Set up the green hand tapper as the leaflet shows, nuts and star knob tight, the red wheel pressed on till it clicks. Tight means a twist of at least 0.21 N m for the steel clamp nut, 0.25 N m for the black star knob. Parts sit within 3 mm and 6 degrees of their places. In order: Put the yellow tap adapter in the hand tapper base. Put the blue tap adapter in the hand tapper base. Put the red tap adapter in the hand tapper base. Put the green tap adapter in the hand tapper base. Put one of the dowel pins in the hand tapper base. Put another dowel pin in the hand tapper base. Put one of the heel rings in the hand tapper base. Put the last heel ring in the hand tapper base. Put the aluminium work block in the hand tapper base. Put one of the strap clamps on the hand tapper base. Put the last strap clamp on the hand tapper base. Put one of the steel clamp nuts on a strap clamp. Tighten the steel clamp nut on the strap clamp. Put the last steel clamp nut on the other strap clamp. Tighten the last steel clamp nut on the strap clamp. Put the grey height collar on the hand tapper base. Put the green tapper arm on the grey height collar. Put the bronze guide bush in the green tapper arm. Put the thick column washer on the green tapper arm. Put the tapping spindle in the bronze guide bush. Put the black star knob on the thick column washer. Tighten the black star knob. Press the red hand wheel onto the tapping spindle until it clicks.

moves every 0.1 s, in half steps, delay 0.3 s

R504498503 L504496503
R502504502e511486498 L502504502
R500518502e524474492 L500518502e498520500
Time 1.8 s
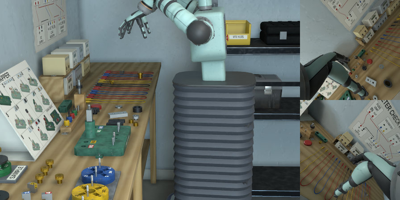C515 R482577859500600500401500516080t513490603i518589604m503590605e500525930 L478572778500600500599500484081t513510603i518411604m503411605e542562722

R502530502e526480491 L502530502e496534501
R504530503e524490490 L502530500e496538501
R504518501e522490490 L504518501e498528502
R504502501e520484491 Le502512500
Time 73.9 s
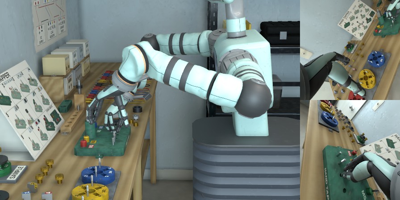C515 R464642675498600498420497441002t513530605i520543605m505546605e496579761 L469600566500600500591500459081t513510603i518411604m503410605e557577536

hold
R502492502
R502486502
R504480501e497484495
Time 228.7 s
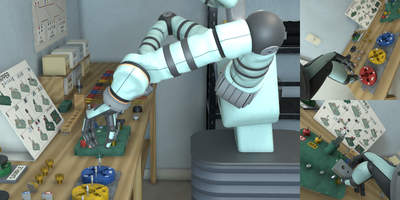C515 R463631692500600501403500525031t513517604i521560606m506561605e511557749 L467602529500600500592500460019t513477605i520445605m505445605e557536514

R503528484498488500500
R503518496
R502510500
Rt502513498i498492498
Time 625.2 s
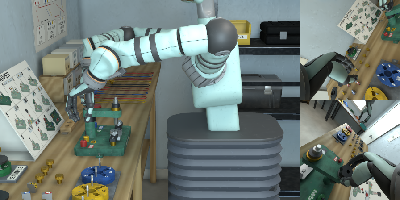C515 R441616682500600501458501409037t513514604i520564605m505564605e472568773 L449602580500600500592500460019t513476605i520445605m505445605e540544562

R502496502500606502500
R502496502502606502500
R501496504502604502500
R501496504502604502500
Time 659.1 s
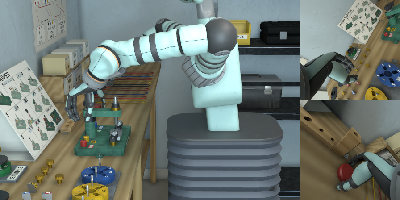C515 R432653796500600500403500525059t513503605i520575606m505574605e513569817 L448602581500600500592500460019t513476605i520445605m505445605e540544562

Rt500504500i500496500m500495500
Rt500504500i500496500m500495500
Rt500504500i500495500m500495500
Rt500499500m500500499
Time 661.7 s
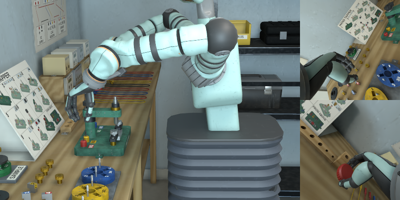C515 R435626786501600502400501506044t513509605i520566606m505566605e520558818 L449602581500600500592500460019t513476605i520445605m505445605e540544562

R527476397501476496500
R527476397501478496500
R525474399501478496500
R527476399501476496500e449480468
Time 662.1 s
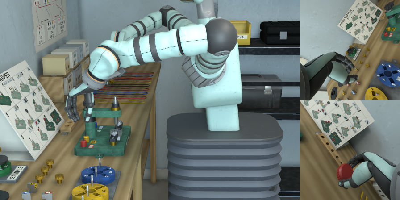C515 R442619761504600504401504485044t513509605i520566606m505566605e514554814 L448602581500600500592500460019t513476605i520445605m505445605e540544562

R527476399499476496500
R527476399499476496500
R527474401501478496500
R527474401499478496500
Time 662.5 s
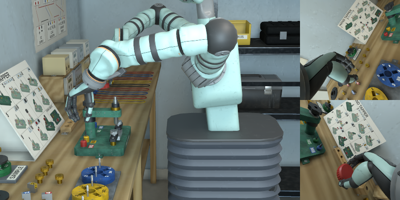C515 R447615741505600506405507470044t513509605i520566606m505566605e505552809 L448602581500600500592500460019t513476605i520445605m505445605e540544562

R527476399499476496500
R527476401499476496500
R527474401498478498500
R527476401498478498500
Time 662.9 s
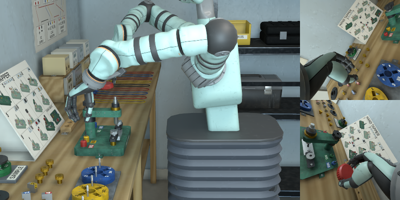C515 R454609715508599508413510452044t513509605i520566606m505566605e490546794 L448602581500600500592500460019t513476605i520445605m505445605e540544562

R526480405499478496500
R525486411499480496500
R522494427496482497500
R517502444496486497500
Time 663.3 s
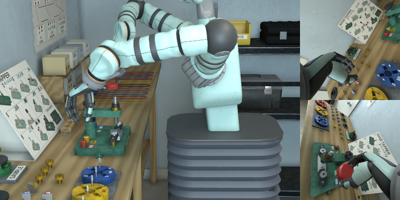C515 R460605693509599510423513438044t513509605i520566606m505566605e480542777 L448602580500600500592500460019t513476605i520445605m505445605e540544562

R510510469498492500500
R505512487
R503506496
hold
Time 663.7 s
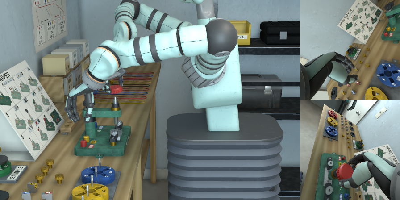C515 R464605680510599510430514430044t513509605i520566606m505566605e476543765 L448602580500600500592500460019t513476605i520445605m505445605e541544562

R504498503
hold
hold
hold
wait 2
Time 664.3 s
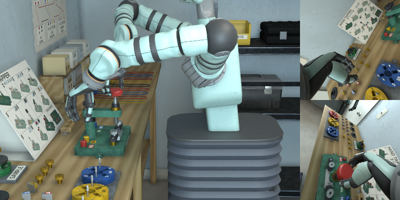C515 R464607679510599510430514430044t513509605i520566606m505566605e475544765 L448602580500600500592500460019t513476605i520445605m505445605e541544562

hold
R503498505
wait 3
R500502500502496500500
R498508500502494502500
R500510502
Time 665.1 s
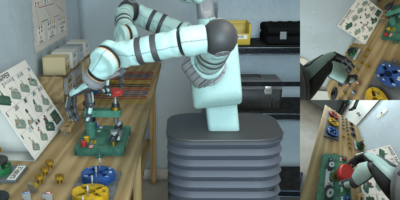C515 R464607679510599510430514430044t513509605i520566606m505566605e475544765 L448602580500600500592500460019t513476605i520445605m505445605e541544562

R504506503
R505502505
R505500505500500502500
R505500505495500507500
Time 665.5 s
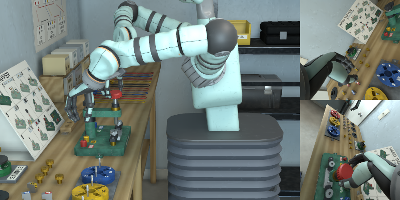C515 R463609679509599511432514428044t513509605i520566606m505566605e474546765 L448602580500600500592500460019t513476605i520445605m505445605e541544562

R505500505488500512500
R505500505488500512500
R505498505488500510500
R504498503493500507500
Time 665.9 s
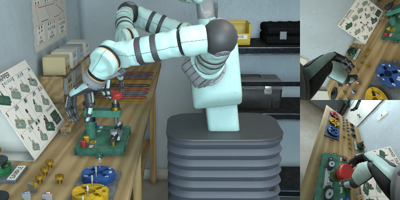C515 R464610680504600506431507428044t513509605i520566606m505566605e475547767 L448602580500600500592500460019t513476605i520445605m505445605e541544562

hold
hold
R502500502t502524496i498488498m500488497
R504504503t503536490i498482496m499482494
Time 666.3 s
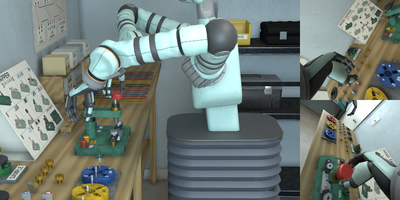C515 R464610680499600500431499427044t513509605i520566606m505566605e475549769 L448602581500600500592500460019t513476605i520445605m505445605e541544562

R504504503t503537489i498481496
R502504502t503538488i498480495m500480493
R502506502
R502510500
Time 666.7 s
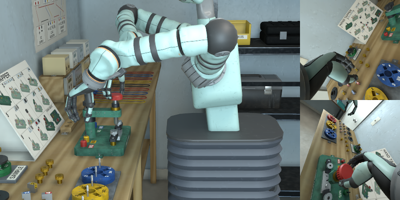C515 R464611680499600501431499427043t513510605i520566605m505565605e474549769 L448602580500600500592500460019t513476605i520445605m505445605e541544562

R504514501
R504516503
R504518503
R502518502
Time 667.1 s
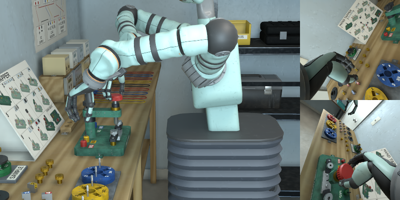C515 R464612680498600500431499428043t513509604i520565605m506565605e474550769 L449602581500600500592500460019t513476605i520445605m505445605e540544562

hold
hold
hold
R504510503
R504506503
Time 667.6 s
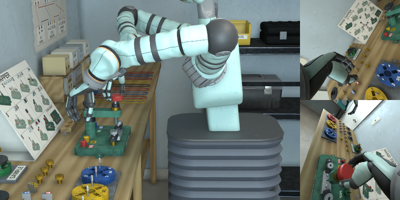C515 R464612680498600500431499427043t513509604i520564605m506564604e474551769 L449602581500600500592500460019t513476605i520445605m505445605e540544562

R504500503
R504494503
R504490503
R504488503
R504488503
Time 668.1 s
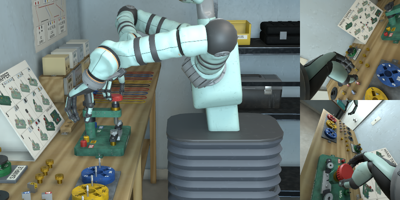C515 R464612680499600501431500427043t513509604i520564605m506564605e474550769 L448602580500600500592500460019t513476605i520445605m505445605e540544562

hold
hold
hold
hold
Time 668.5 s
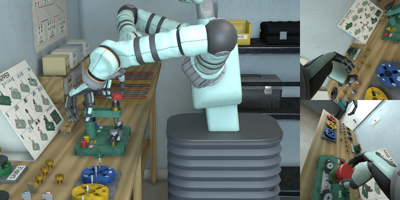C515 R464611680499600500431499427043t513509604i520564605m506564605e474549769 L448602580500600500592500460019t513476605i520445605m505445605e541544562

R504500503
R504502503
R502502502
R502502502
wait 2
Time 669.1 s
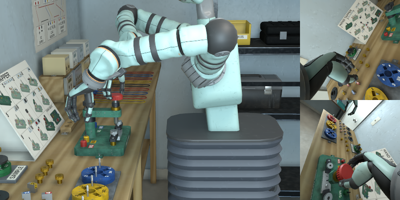C515 R464611680499600500431499427043t513509604i520564605m506564605e474550769 L448602580500600500592500460019t513476605i520445605m505445605e541544562

R504498503t502530493i499486497m499486496
Rt501511499i500495499m500495499
Rt500499500i500501500m500501500
Rt500499500i499501500
Rt500498500i499501500m500501500
Rt500498500i500502500m500502500
Rt500495500i500505500m500505500
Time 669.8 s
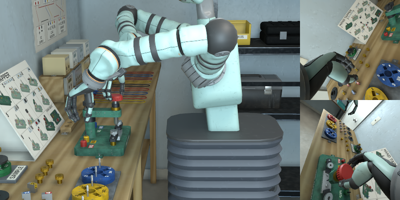C515 R464612680499600500431499427046t513507604i521566605m506566605e474550769 L448602580500600500592500460019t513476605i520445605m505445605e541544562

Rt500494500i500511500m500511500
Rt500496500i500508500m500509500
Rt500499500m500505500
Rt500501500
hold
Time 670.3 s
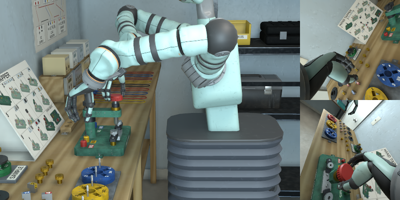C515 R464612680499600501431499427062t513501604i520576605m506576605e474550769 L448602581500600500592500460019t513476605i520445605m505445605e541544562

Rt500501500
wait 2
R502484500
R501470504
R500460520
R499452540
R496448566
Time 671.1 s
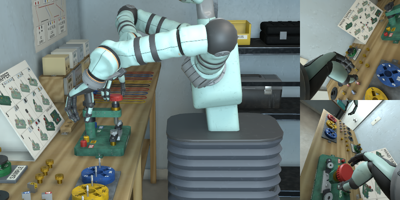C515 R464610680499600501431499427062t513502604i520576605m506577605e475548770 L448602580500600500592500460019t513476605i520445605m505445605e541544562

R492448586500500498500
R491452592
R492458588500500498500
R494466574
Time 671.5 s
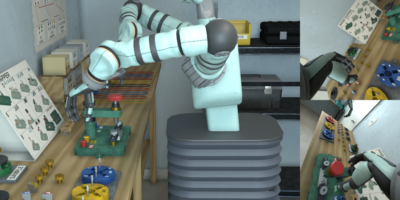C515 R462600691499600500431499427062t513502604i520576605m506577605e484543784 L448602580500600500592500460019t513476605i520445605m505445605e541544562

R495474558500500498500
R497480538
R500486524
R499494514
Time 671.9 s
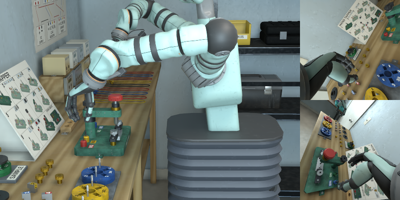C515 R460592708500600500431500427062t513502604i520576605m506577605e496544798 L449602581500600500592500460019t513476605i520445605m505445605e540544562

hold
hold
R504496501
hold
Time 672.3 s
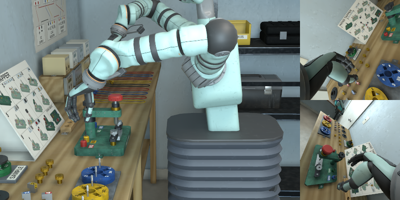C515 R459590713500600500431500427062t513502604i520576605m506577605e498544801 L448602581500600500592500460019t513476605i520445605m505445605e540544562

hold
hold
hold
hold
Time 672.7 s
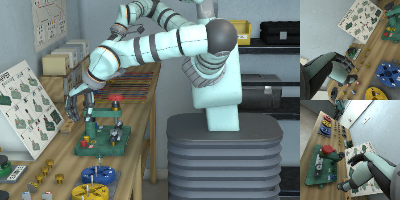C515 R459589713500600500431500427062t513502604i520576605m506577605e498544801 L448602581500600500592500460019t513476605i520445605m505445605e540544562

hold
hold
hold
hold
